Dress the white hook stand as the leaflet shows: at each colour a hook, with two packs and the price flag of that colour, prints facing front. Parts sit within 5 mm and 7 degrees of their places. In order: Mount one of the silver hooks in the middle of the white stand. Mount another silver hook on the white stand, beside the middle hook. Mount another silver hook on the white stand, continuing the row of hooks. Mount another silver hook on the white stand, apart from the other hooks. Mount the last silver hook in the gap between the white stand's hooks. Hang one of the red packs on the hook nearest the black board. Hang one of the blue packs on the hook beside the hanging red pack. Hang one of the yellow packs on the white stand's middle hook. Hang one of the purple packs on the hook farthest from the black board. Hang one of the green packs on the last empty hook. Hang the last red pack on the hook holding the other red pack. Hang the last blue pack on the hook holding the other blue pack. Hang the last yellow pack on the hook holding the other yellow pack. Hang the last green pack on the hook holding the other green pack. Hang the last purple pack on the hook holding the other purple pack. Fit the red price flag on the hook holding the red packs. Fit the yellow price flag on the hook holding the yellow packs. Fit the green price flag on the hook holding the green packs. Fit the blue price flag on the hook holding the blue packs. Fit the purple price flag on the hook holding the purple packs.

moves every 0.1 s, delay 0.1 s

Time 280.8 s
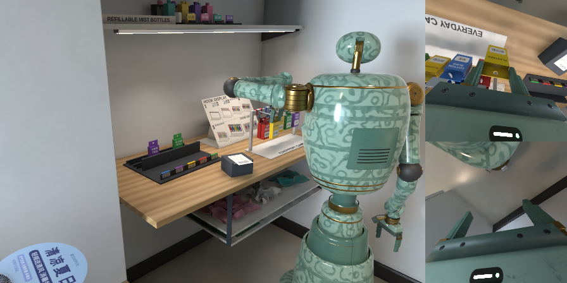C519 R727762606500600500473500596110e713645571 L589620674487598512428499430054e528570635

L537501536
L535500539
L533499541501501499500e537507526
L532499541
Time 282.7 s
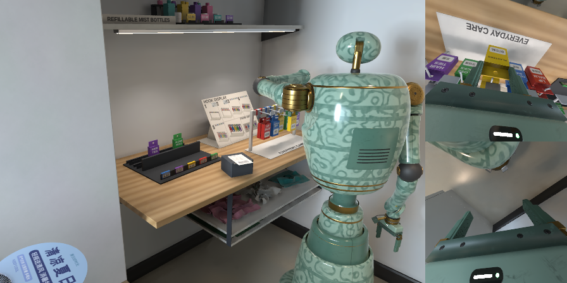C519 R727762606500600500473500596110e713645571 L619621709488598513428500431054e566572661

L492508508
L489510511501500501500
L488509512
L489507511
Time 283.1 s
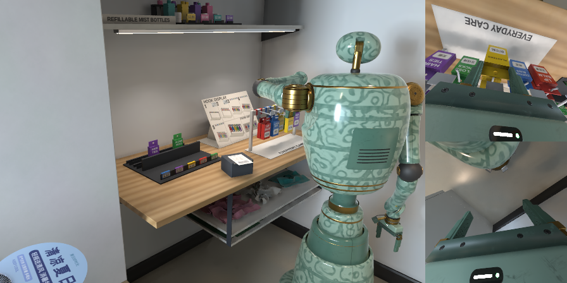C519 R727762606500600500473500596110e713645571 L616624712488598513428500431054e565575660

L489506511
L489506510
L491504509
L493501507
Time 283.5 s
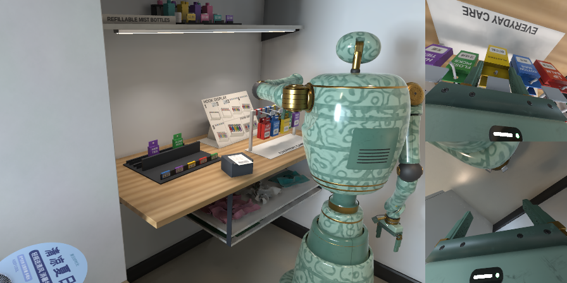C519 R727762606500600500473500596110e713645571 L610627717487598513428500431054e565577660

L496500504
hold
hold
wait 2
L500499500500500500512
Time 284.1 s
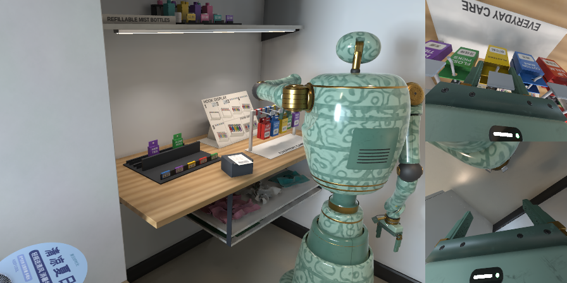C519 R727762606500600500473500596110e713645571 L609628719487598513428500431054e565578660

hold
hold
L500500499
hold
hold
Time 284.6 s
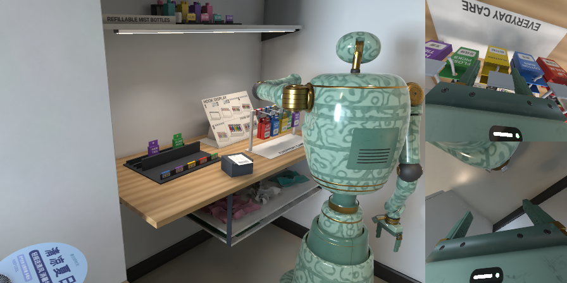C519 R727762606500600500473500596110e713645571 L609627719487598513428500431066e565578660

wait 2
Le500489501
Le499479501
Le500475501
Le502476501
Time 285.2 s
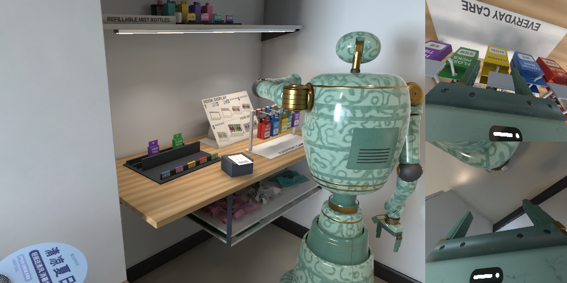C519 R727762606500600500473500596110e713645571 L609628719487598514428500431066e565573660

Le503477500
hold
hold
hold
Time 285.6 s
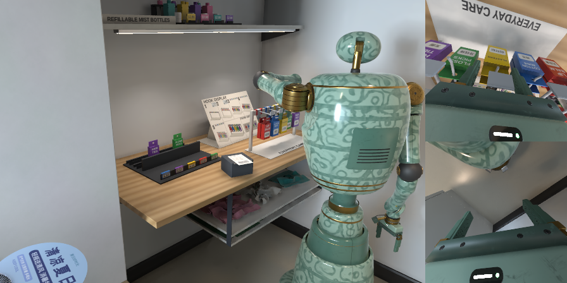C519 R727762606500600500473500596110e713644571 L609628719487598514428500431066e565565660

L500493500
L500485500
L500471500
L499460500
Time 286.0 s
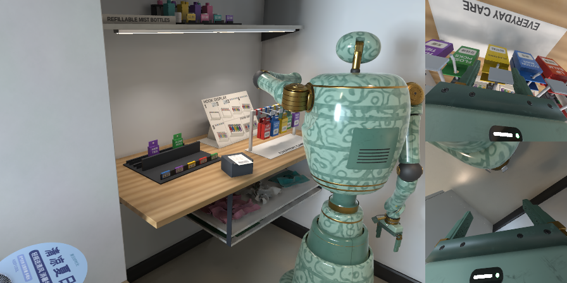C519 R727762606500600500473500596110e713644571 L609625719487598514428500431066e565563660

L496449499
L491444497501500501500
L481452494501499501500
L469466491
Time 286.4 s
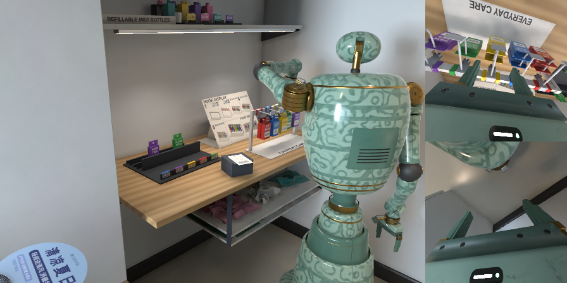C519 R727762606500600500473500596110e713644571 L607604718487598514427500431066e564552658

L454485487500499501500
L444500484
L440511483501500501500
L440516482
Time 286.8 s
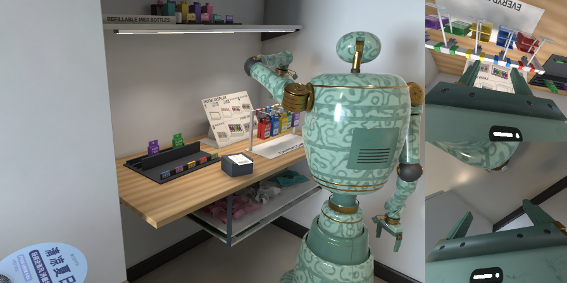C519 R727762606500600500473500596110e713644571 L589596713486598515428500430066e550548650

L440518482500499501500
L440518482500499502500
L440518482
L440518482
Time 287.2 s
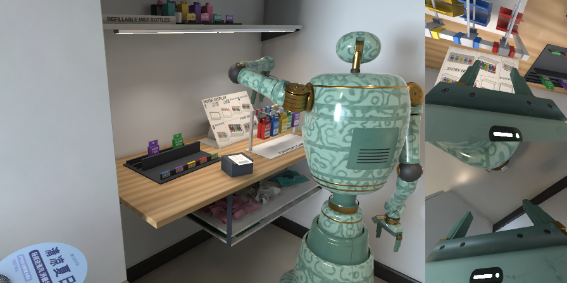C519 R727762606500600500473500596110e713644571 L563604706484597517429501430066e532555637

L440518482501499501500
L441517482
L441517482501499502500
L441517482
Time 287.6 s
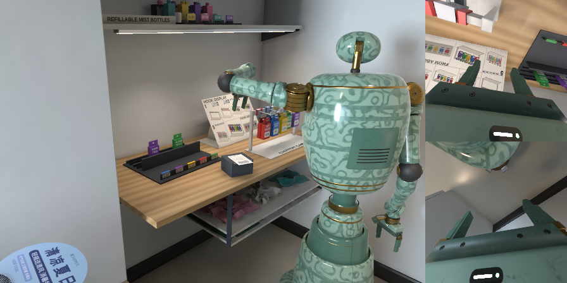C519 R727762606500600500473500596110e713644571 L541610700483597518429501430066e520562622

L441517482
L441517483501500501500
L441518483502499502500
L440517482
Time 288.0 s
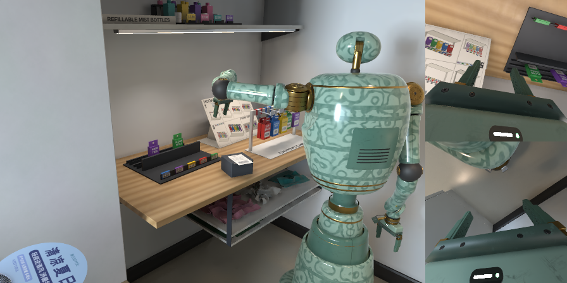C519 R727762606500600500473500596110e713644571 L512619692482597519429500429066e515568610

L441517482
L441517482501500501500
L441517483501499502500
L442517483501499502500
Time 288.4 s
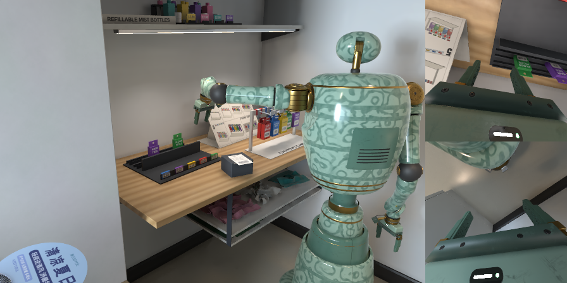C519 R727762606500600500473500596110e713644571 L486627685481596520430500429066e513571603

L447515485502500502500
L454512488
L468509491
L481505496
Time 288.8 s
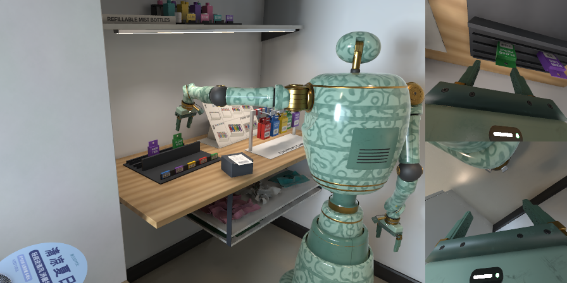C519 R727762606500600500473500596110e713644571 L463634678479595521430500429066e514574606

L491502499e502498507
L497500500500499501500
hold
hold
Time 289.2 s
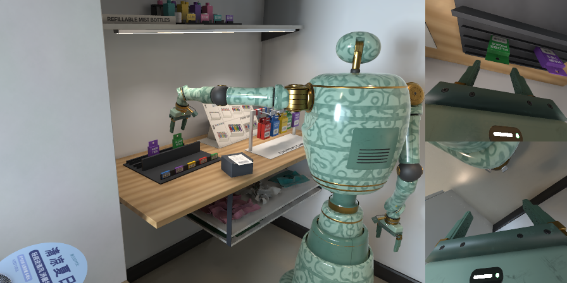C519 R727762606500600500473500596110e713645571 L458635677478595521430500428066e515574609

hold
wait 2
L501500500
hold
hold
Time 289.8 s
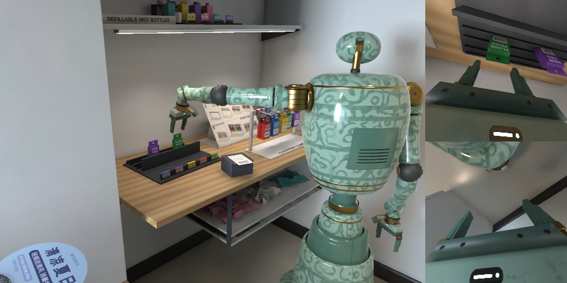C519 R727762606500600500473500596110e713645571 L458635677478595521431500428066e515574609

hold
L501503499501500500500
L502507498
L502513497501500501500
L502518498501500501500
